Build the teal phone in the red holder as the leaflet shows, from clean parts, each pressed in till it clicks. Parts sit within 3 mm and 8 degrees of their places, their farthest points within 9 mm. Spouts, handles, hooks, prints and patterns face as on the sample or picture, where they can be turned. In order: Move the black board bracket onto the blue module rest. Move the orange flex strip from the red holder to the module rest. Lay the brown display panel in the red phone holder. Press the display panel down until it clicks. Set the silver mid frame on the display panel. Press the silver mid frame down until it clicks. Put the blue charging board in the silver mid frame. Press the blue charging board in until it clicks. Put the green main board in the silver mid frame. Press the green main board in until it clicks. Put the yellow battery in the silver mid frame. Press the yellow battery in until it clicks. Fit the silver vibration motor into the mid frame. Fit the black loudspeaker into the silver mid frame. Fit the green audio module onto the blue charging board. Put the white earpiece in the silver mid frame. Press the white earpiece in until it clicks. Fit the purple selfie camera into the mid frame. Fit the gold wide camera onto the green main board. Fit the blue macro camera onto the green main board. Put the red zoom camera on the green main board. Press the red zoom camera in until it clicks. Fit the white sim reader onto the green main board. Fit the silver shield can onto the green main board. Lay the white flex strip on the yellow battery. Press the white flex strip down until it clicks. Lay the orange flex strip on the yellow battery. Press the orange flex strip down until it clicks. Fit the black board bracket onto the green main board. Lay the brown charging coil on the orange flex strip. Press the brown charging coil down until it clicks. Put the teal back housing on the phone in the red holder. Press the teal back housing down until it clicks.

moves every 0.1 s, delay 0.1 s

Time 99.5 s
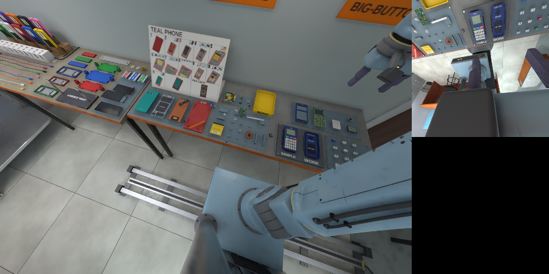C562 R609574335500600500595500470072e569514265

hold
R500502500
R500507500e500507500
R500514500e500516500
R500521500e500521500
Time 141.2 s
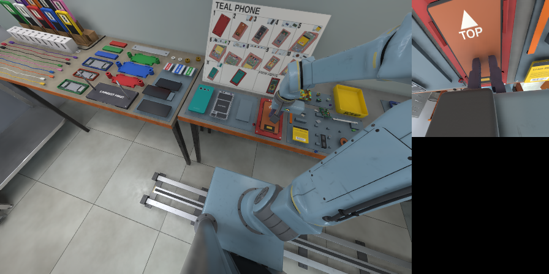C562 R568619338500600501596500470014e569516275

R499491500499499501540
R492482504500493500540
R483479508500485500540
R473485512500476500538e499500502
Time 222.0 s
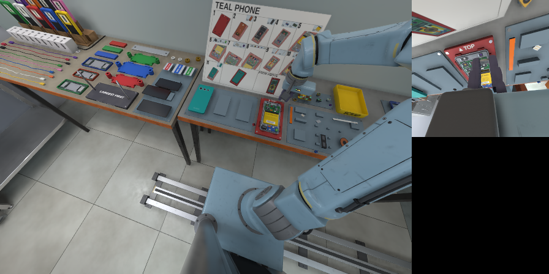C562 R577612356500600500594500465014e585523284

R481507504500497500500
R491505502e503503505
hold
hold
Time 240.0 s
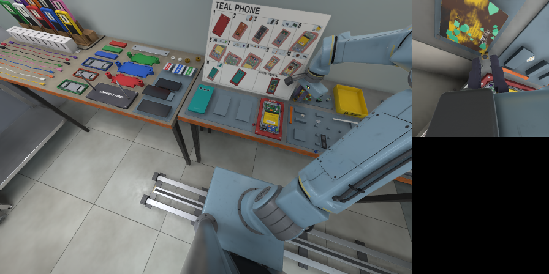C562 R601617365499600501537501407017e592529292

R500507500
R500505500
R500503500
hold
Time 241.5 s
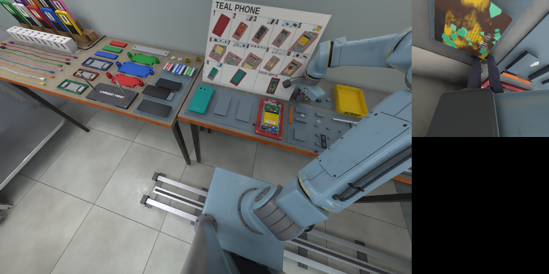C562 R601620365499600501538501407012e593530293

R498486499500498500500
R487482496500491500500
R474481492500482500500
R458486488500470500500e486488486
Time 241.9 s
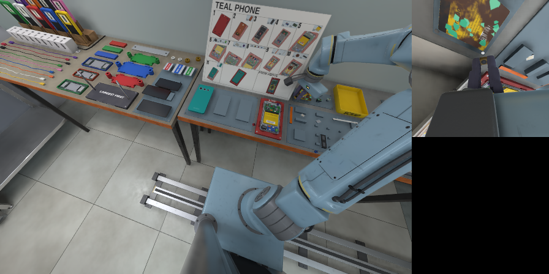C562 R598615364499600501543501410012e591528291

R446494484500461500500e486489486
R443500483500460500500
R448503485500464500500
R461506489500472500500
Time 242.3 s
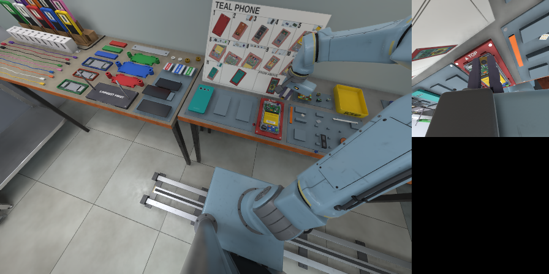C562 R577611358500600501582501443012e584523285

R476507492500483500500
R488505496500492501500
hold
hold
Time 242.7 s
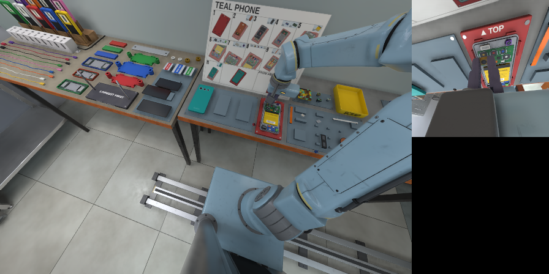C562 R565614354499600500595501470012e581522285

R500500500500500500500
hold
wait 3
R501503501
R501506501499500499500
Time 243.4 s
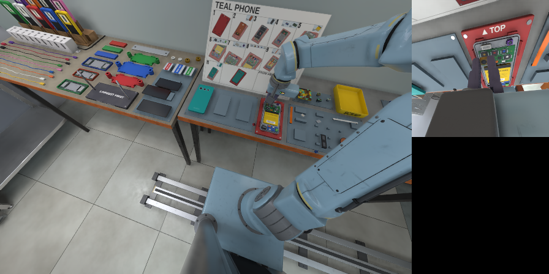C562 R565614354499600500596501470012e581522285

R501506500
R500504499
hold
R500501500
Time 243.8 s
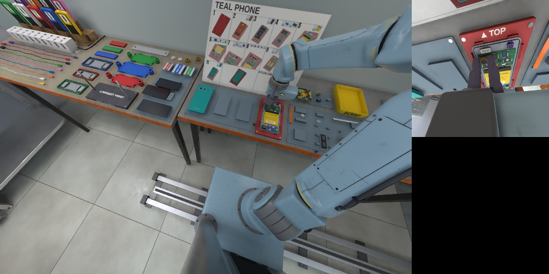C562 R565616354500600500596500471012e582523286

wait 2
R500501500
R500502500
R500504500
R500505500
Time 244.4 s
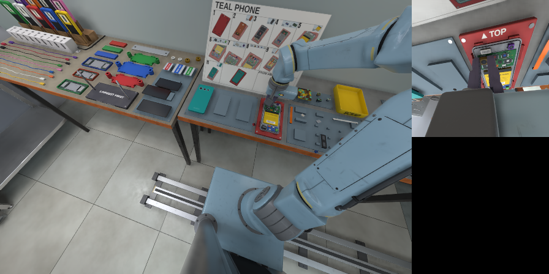C562 R565617354500600500596500471012e582523287

hold
hold
R500502500500500500510
R499501500500500500505
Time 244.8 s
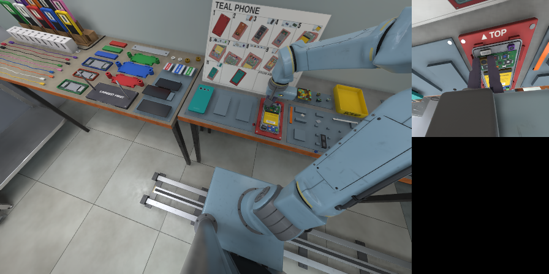C562 R565617354500600500596500471012e582523287

R499500501
R499499501
hold
hold
hold
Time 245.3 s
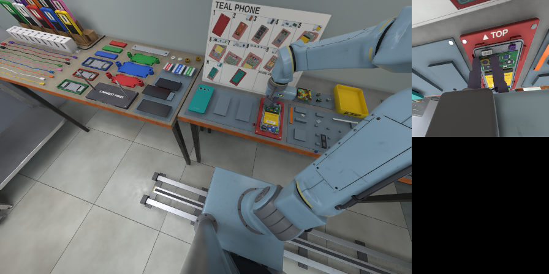C562 R565617354500600500596500470017e582523287

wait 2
R500493500
R501487499500500500496
R505485491500498500500
R512488482500496500500
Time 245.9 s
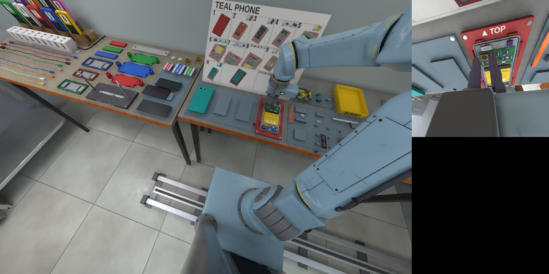C562 R565613353500600500596500471013e581522285

R520491470500494500500e495489468
R525495462500492500500
R528498457500491500500
R529500456500490500500e470487467
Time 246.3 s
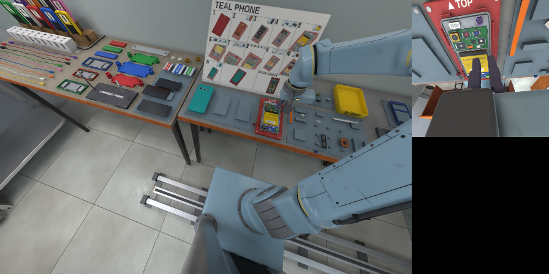C562 R575610340500600500598500481013e578517272

R530500455500490500500e463489473
R530500454500490500500
R531501453500489500500
R530502455499489500500
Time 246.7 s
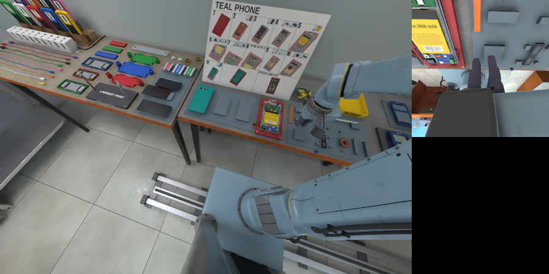C562 R588611320500600500600500496013e563512260

R527503458499490499500
R524504462500492499500
R518505472500494500500
R512507482499496500500
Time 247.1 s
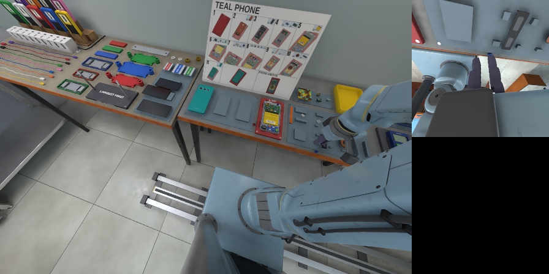C562 R600612302500600500600500509013e553512257

R506505491499497500500
hold
R500500500
hold
hold
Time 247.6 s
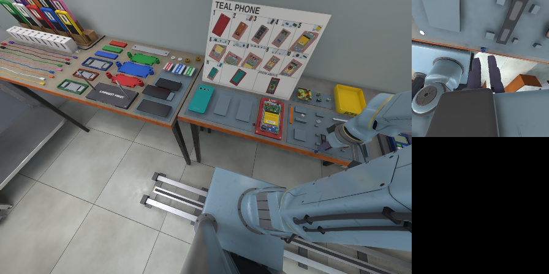C562 R602614299500600499599500512013e555512257

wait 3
R500506501
R500511501501500500500
R500512501
R500509500
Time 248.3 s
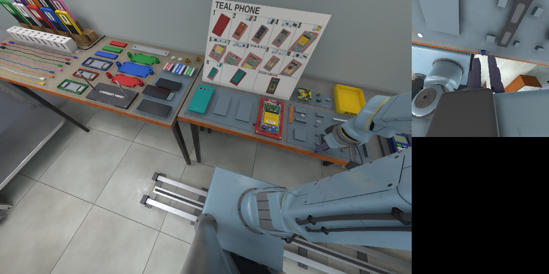C562 R602616299500600500599500512013e557512257

R500508500
R500507500
R500506501
R500504500
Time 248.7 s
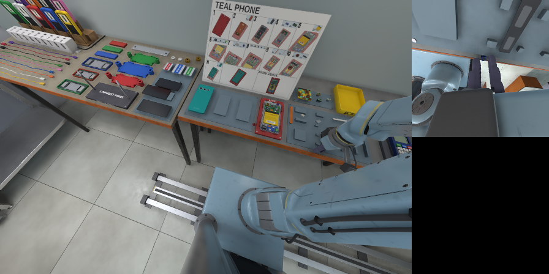C562 R602620299500600500599500512013e562512257

hold
hold
R500501500500501500487
hold
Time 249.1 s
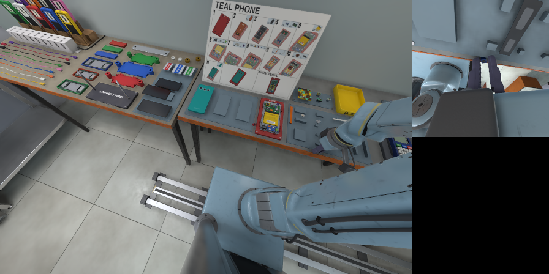C562 R602621299500600500599500512013e563512257

R500501500500500500500
hold
hold
hold
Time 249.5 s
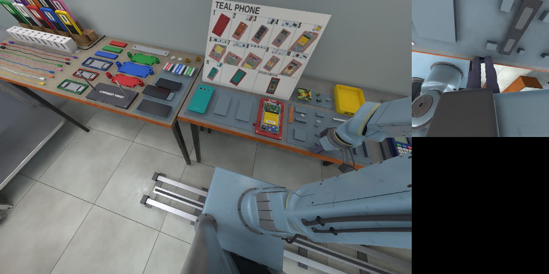C562 R602621300500600501599500512008e562512257

hold
hold
R500495500
R499487501
R494480510500502500500
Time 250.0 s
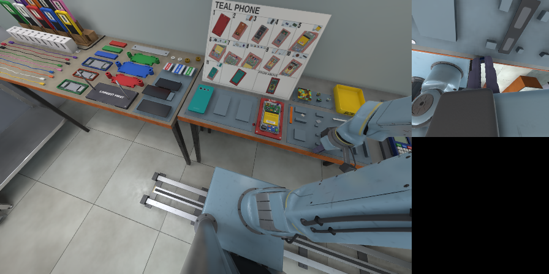C562 R602619299500600500599500512008e561512257

R489479521500505500500
R482484534500508500500
R477491544500510500500
R475497549500511501500
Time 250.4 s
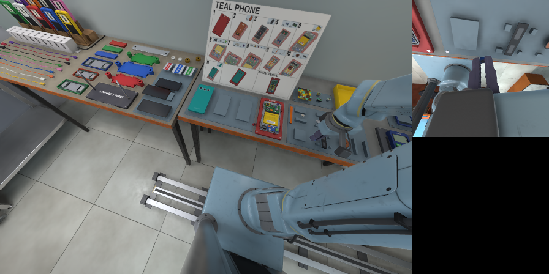C562 R596611311501600500600499503008e556512257

R474500550500512501500
R473501552501512500500
R472502552501512500500
R474503549500512500500e532513534
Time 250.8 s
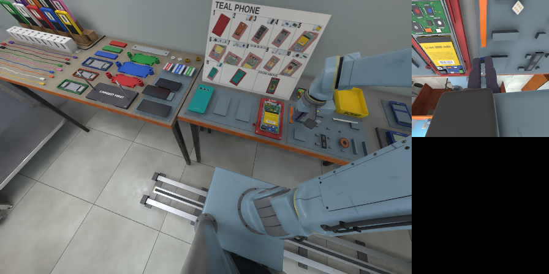C562 R584611333501600501599499486008e571514264

R478504543500511500500
R484506532501508501500
R489507521501505501500
R495505509500503500500
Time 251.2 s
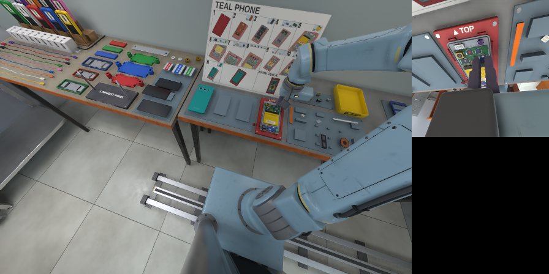C562 R575613349500600501596500472008e581520278

hold
R500500500
hold
hold
hold
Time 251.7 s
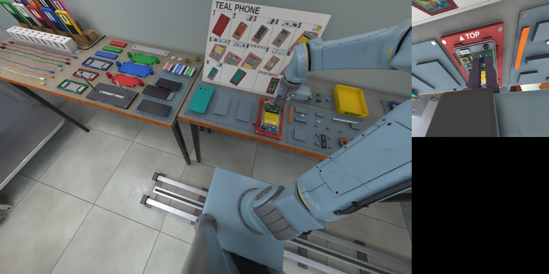C562 R574614351500600500595500470008e582521281

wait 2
R500502499
R501505499
R501505500
R500504500
hold
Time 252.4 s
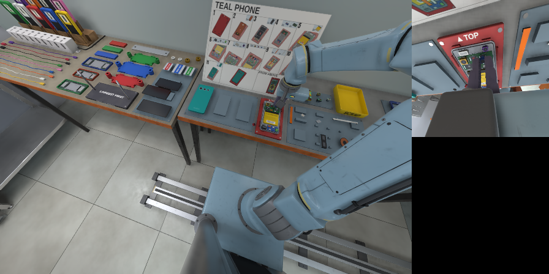C562 R574615351500600500595500470008e582521282

hold
hold
R500501500
R501502500
R501504500
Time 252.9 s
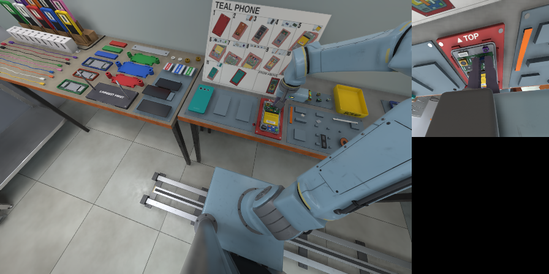C562 R574616351500600500595500470008e582521282

R500505500
hold
hold
R500502500500500501510
R499500500500500500505
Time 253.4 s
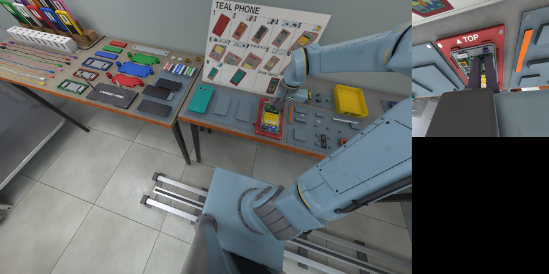C562 R574617351500600500595500470008e583522283

hold
R498499500
hold
hold
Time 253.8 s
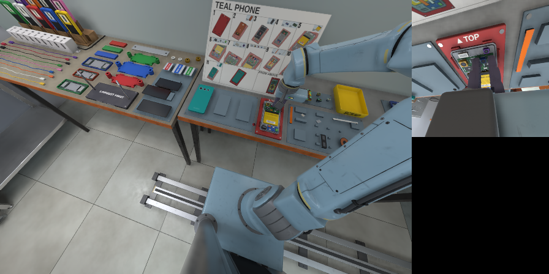C562 R574617351500600500595500470013e582521283

hold
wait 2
R500493500
R500487500
R496486497500506500500
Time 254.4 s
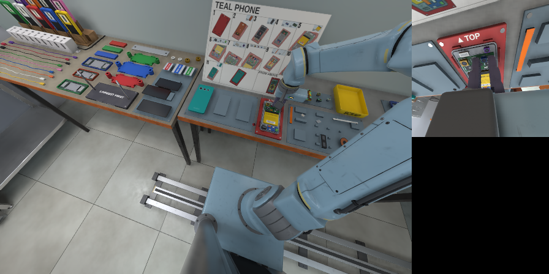C562 R574616351500600500595500470013e582521282

R492489493500515501500
R486493488500523501500
R482496485500529500500
R480498484500533500500
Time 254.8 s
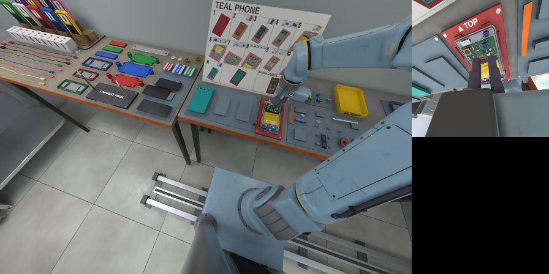C562 R570611348500600501587500451013e576518278

R479499483500536500500
R479501482500536501500
R479501482500536501500
R479501482500536500500
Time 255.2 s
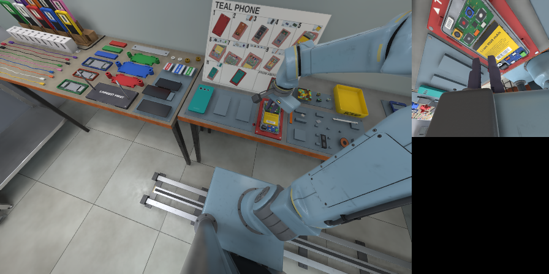C562 R561610340500600501551501414013e565515272

R478502482499536500500
R480503484500533501500
R484504486500529501500
R488506489500521501500
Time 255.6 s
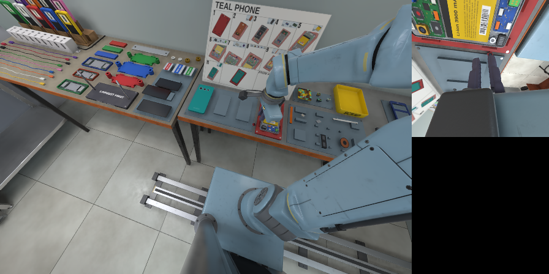C562 R552611332500600501500501400013e558513266

R492507494500513500500
R496505497499507500500
hold
hold
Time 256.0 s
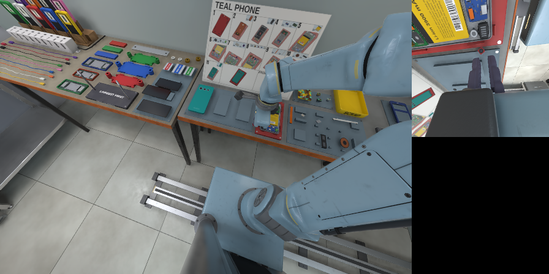C562 R548614329500600500477500403013e556513265

hold
hold
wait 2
R500504499
R499507497
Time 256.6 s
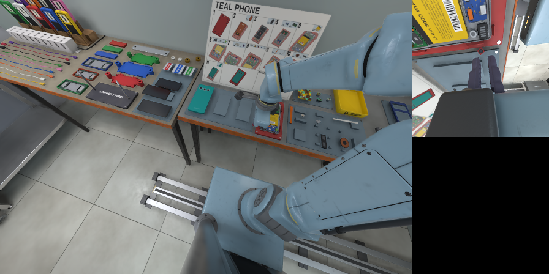C562 R548614329500600500477500403013e556513265

R499507497
R499506498
R500506499
R500506499
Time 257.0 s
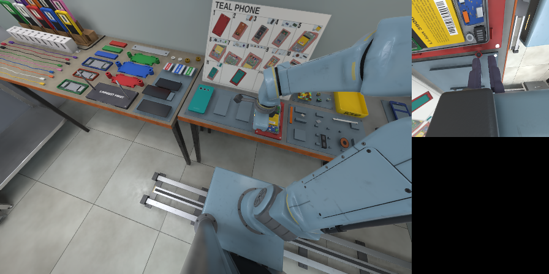C562 R548617328500600500477500403013e557513266

R499504500
R498503501
R497502501
R498502501
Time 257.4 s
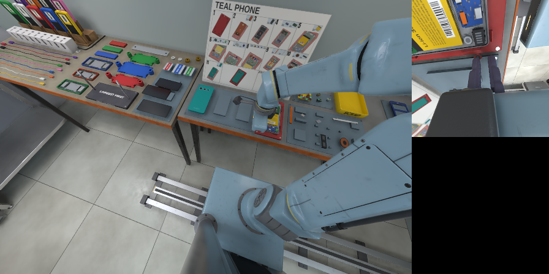C562 R548619328500600500477500403013e558513268

R499502500
R499502500
R498501500500506500500
R496501501500513500500e503501502
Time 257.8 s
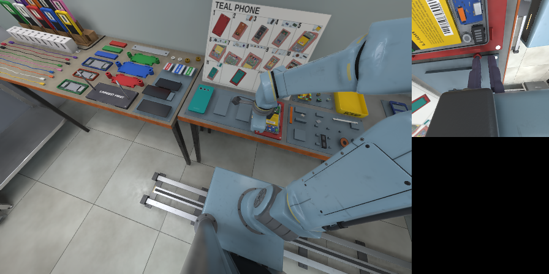C562 R547619328500600500477500403013e558513269

R495502501500518500500e503501502
R495502501500520501500e500500502
R495501500500518501500e499500502
R496501500500514500500
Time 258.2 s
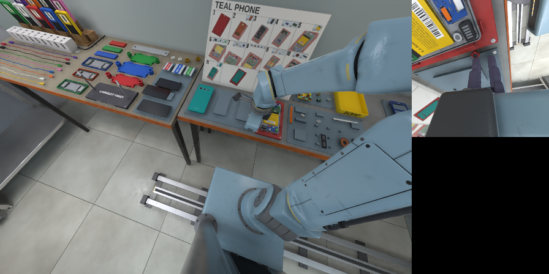C562 R545619329500600500454500411013e558513269

R498502500500508500500
hold
R500500500
hold
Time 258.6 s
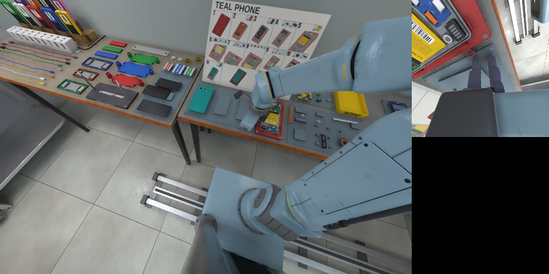C562 R544620328500600500442500418013e558514270

R500499500
R500495500
R500490500500497500503
R503488502500482500500
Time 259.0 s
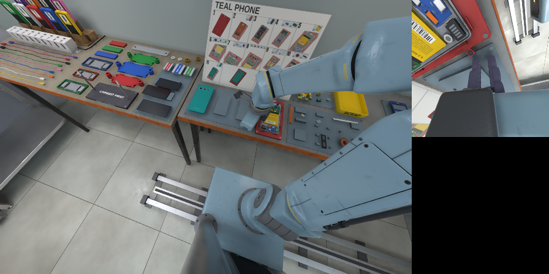C562 R544619328500600500442500418013e558513269

R505489504500467500500
R505493504500466500500
R504497503500472500500
R503499502500484500500
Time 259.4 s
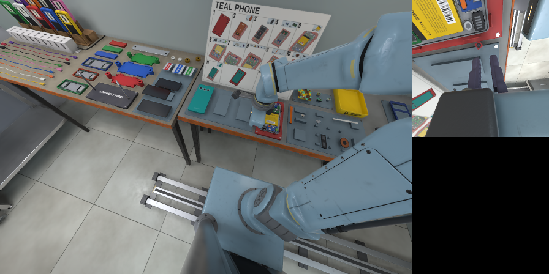C562 R546614330500600500477500403016e557513266

hold
hold
hold
hold
hold
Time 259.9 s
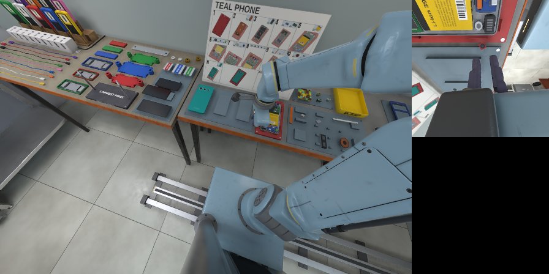C562 R546614330500600500491500400016e557513266

R500501499501498503503
R500502499502496507500
R501503499503495510500
R501504499504494513495
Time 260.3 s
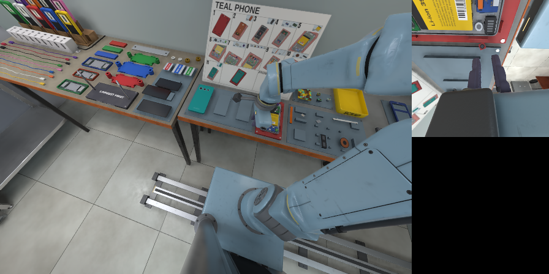C562 R546614330492600502495502400019e557513266

R501504499505494515500
R501505499506493516500
R501505499506493515500
R502503499505494513500
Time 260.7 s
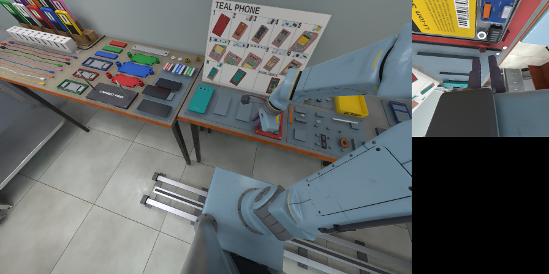C562 R547616330470595508504509401014e560513265

R501502500504496510500
R500502500503497506500
R500501500501498503500
hold
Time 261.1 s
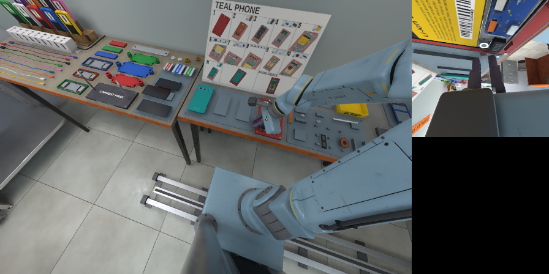C562 R547617329457590511508515402014e565514267

hold
hold
R499503500
R498505500
R498505501
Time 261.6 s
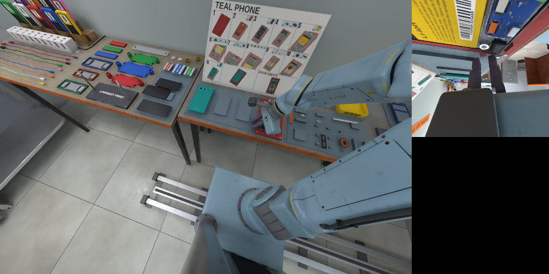C562 R547618330457590510508515401014e565514267

R498504501
hold
hold
hold
R501500500500500500486
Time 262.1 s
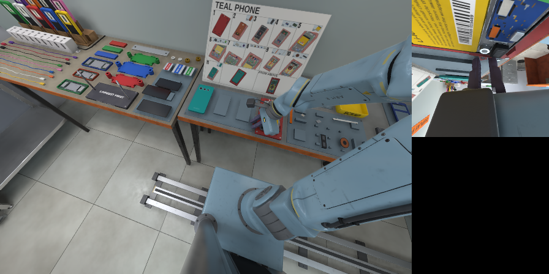C562 R546619330457590510508515401014e567514269

hold
R500500500
hold
hold
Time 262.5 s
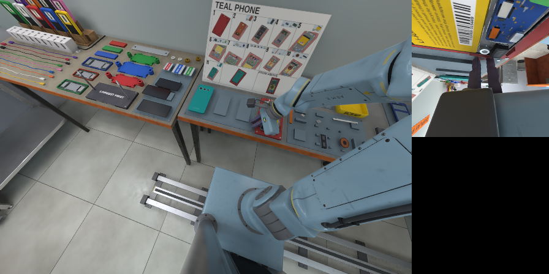C562 R546619330457590510508515401010e567514269

hold
hold
hold
R499496500
R498492500
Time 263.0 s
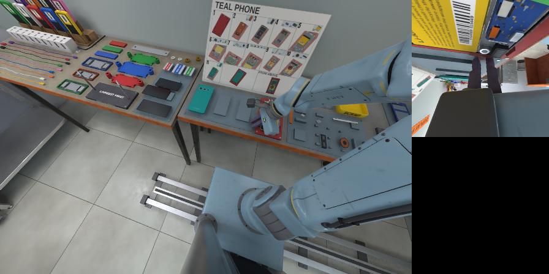C562 R546619330457590510508515401010e567514269

R499488500
R500486501501499500500
R502486502503494498500
R505487504505487496500
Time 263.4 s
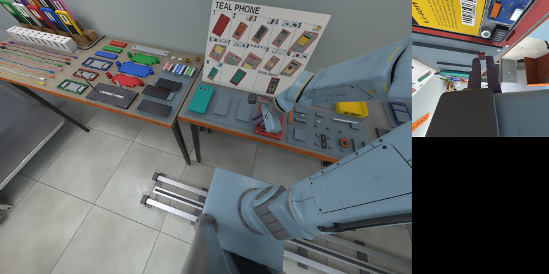C562 R546614330457590511510516402010e563513265

R509491506509478494500
R511496508511471492500
R512498509512468491500e511502505
R512499509512466491500
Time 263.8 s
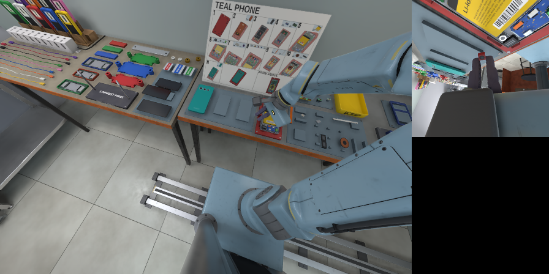C562 R550611333463592509546526415010e562513264

R513500509511465491500
R512500509510465491500
R513500509510464491500
R513500509509464491500
